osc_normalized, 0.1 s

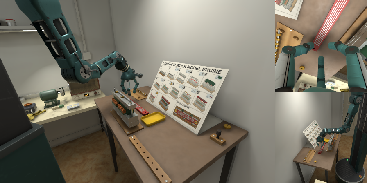R 483 -53 91, 2 0 -100, -79 61 -1, 42, tips 0 -29 152, 25 15 152, -25 15 153. Base. Camera -196 -417 395, 85 39 -37, 39 -92 -7

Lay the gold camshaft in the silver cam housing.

[0.000, 0.000, 0.000, 0.000, 0.000, 0.000, 0.43, 0.000, 0.000, 0.000, 0.000, 0.000, 0.000, 0.000, 0.000, 0.000, 0.136, 0.000, -0.001]
